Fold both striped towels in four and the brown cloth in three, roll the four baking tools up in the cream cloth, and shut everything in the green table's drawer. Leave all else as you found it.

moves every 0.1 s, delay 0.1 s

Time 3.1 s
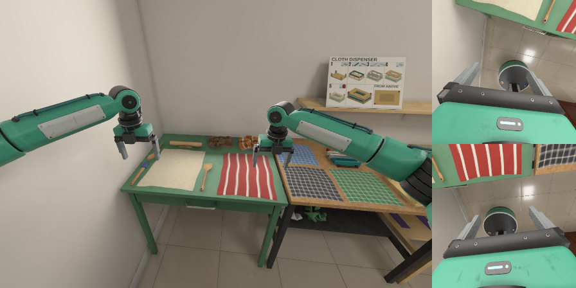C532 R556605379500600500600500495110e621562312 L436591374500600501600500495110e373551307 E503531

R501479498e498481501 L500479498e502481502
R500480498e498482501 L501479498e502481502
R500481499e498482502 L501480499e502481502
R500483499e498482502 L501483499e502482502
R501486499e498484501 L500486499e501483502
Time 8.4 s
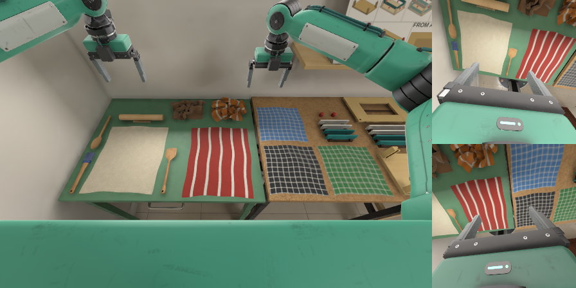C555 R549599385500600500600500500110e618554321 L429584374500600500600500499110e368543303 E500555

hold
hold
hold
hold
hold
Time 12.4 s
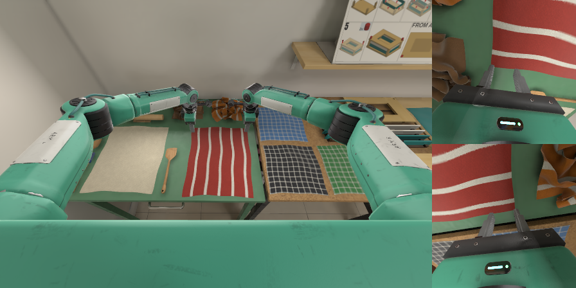C555 R543670395500600500501500600044e599586325 L474670396500600499499499400044e416584329 E500555

hold
hold
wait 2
R499498498 L500498499
R499497498 L500498498
R500497498 L500498498
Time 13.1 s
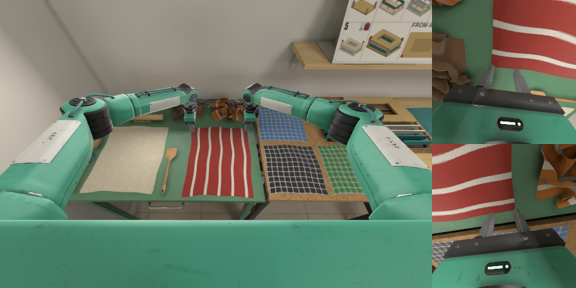C555 R543670395500600500501500600044e599586325 L474670396500600500499500400044e416584329 E500555

hold
hold
hold
R500502499 L500502499
R499506499 L500505500
R499510499 L500509501
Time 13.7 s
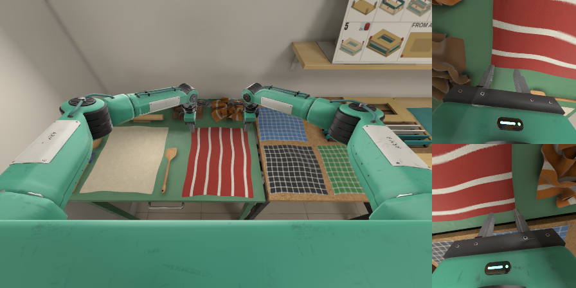C555 R543670395500600500501500600044e599586325 L474670396500600500499500400044e416584329 E500555

R498512499 L500511502501500500500
R498513499 L500513501
R499512499 L500513501
R500509499 L500510501
R499507499 L500506501
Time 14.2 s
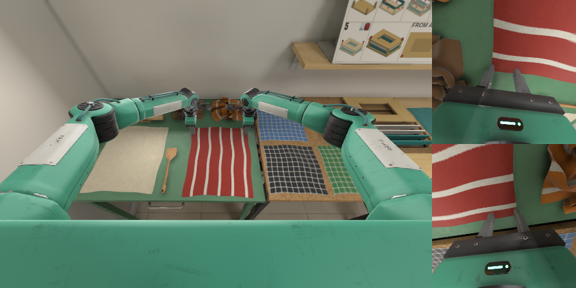C555 R542677395500600500501500600044e595591325 L474677397500600500499500400044e420589328 E500555

L500503500
hold
hold
hold
R500500499
R500501499 L499500499
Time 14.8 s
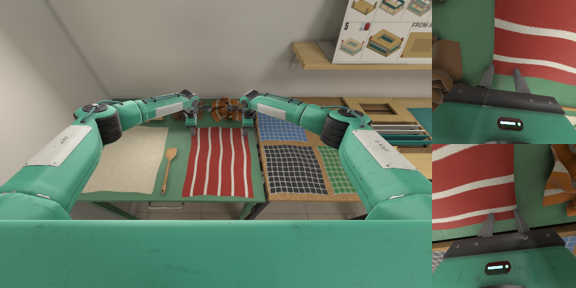C555 R542679395500600500501500600044e595591325 L474679398500600500499500400044e421589328 E500555

R500502499 L499502498
R500501499 L500502498
R500501499 L500502499
R500501499 L500501499
R500502498 L500501499
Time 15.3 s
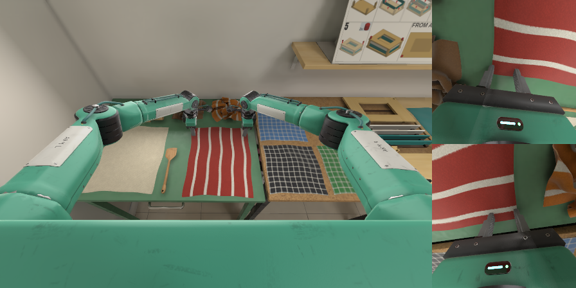C555 R542680395500600500501500600044e594592325 L474680398500600500499500400044e421590328 E500555

R500502498 L500501499
L500502499
R500500499
hold
hold
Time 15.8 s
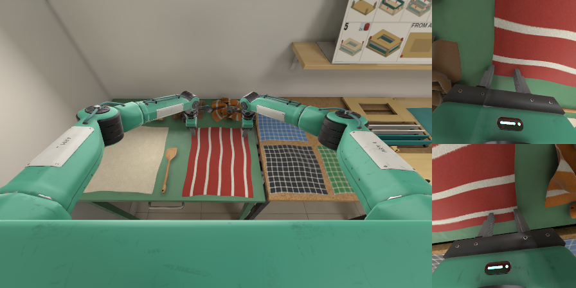C555 R542681396500600500501500600044e594593325 L474681398500600500499500400044e422591328 E500555

R500500499500500500497 L499502498500501500497
R500501499
R500501499500500500497 L500502498500500500500
R500502499 L500502498500500500497
R500502499500500500497
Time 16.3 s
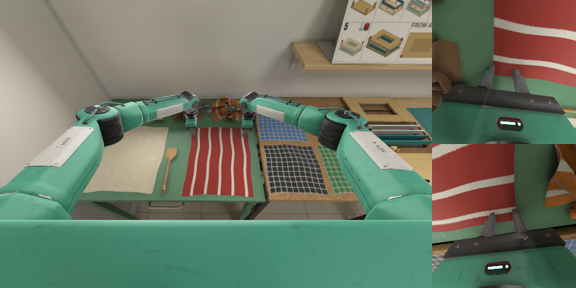C555 R542681396500600500501500600038e594593325 L474681398500600501499501400039e422591328 E500555

L499502499500500500497
R500502499500500500497
L499502498500500500497
R500502499500500500497
L499503499500500500497
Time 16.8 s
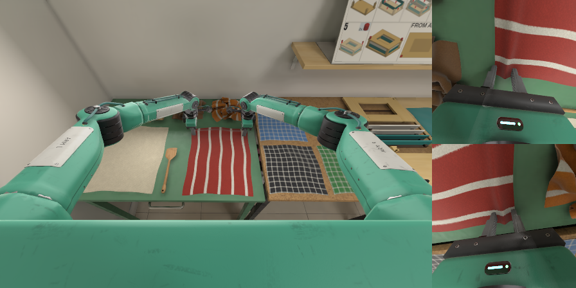C555 R542681396500600500501500600030e593593325 L474681398500600501499501400033e422591328 E500555

R501502499500500500497
L499502498500500500497
R500502499500500500497
L499502499500500501497
R500503498500500500497
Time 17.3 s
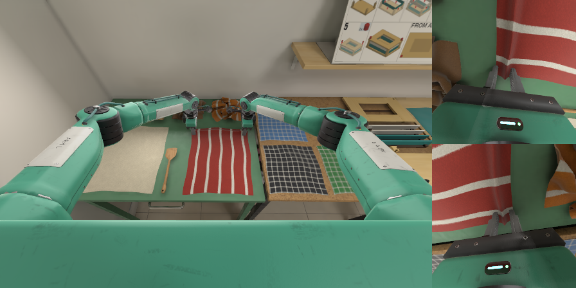C555 R542681396500600500501500600024e593593325 L474681398500600501499501400025e422591328 E500555

L499503498500500500497
R501502499500500500497
L499502498499500500497
R500502499500500500497
L500503499500500500497
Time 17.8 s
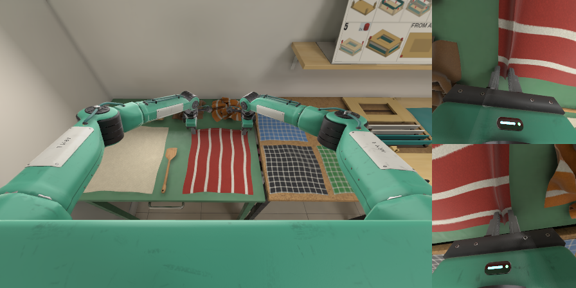C555 R542681396500600500501500600016e593593325 L474681398500600500499500400019e422591328 E500555

R500503498500500500497
L499502498500500500497
R501502499500500500497
L499503498500500500497
R500502499500500500497
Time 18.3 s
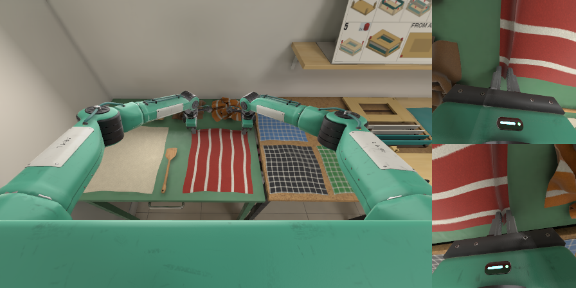C555 R542681396500600500501500600011e593593325 L474681398500600501499501400011e422591328 E500555

L499502498500500501497
R500503499500500500497
L499503499500500500497
R501502499
hold
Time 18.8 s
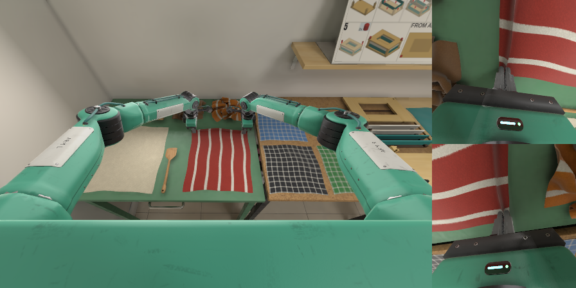C555 R542681396500600500501500600002e593593325 L474681398500600501499501400003e422591329 E500555

hold
L499502499
R500503499 L499502499500500500507
hold
hold
R501502499 L499503499
hold
hold
hold
R500503499 L499502499
hold
hold
R501502499 L499503498
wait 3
R500503499 L499502499
hold
hold
R501499497501500500497 L499499497501500500504
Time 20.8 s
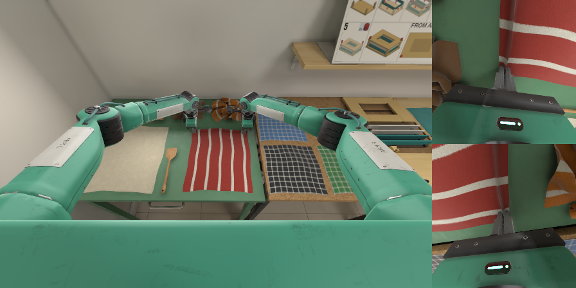C555 R542681396500600500501500600002e593593325 L474681398500600501499501400003e422591328 E500555

R500495495502500500500 L499495495502500500500
R500489493503500500500 L499488492503500500500
R500482490504500500504 L499482490504500500500
R500478487506500500500 L499479487505500500500
R499477485507500500500 L499478485506500500500
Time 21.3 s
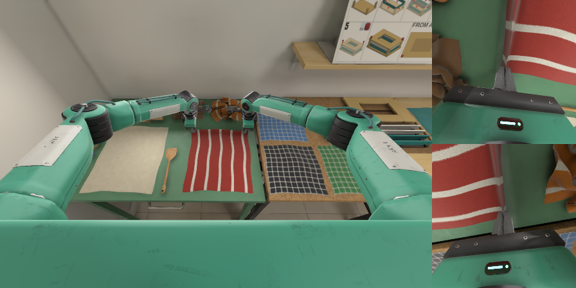C555 R542675392500600507501493600002e602590323 L474675394500600507499507400003e412587327 E500555

R499478483506500500500 L499477483506500500500
R499479482506500500500 L500478481506500500500
R499480480506500500500 L499481480506500500500e481487496
R499481479506500500500 L499481479506500500500
R499483478506500500500e516491494 L500483478506500500500
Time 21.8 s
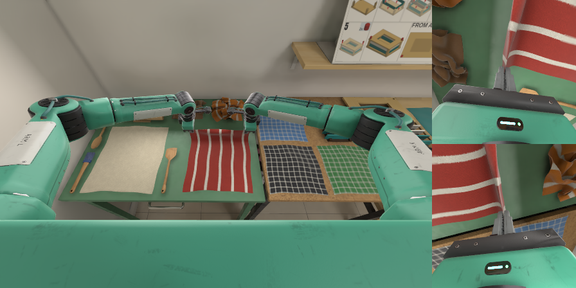C555 R541665383500598518501482598002e612586320 L473665386500598518499518402003e402581325 E500555

R499484477506500500500 L499484477506500500500
R499486476506500500500 L499486476506500500500
R499488475506500500500 L499488475506500500500
R499490474506500500500 L499490474506500500500
R499491474506500500500 L499491474506500500500
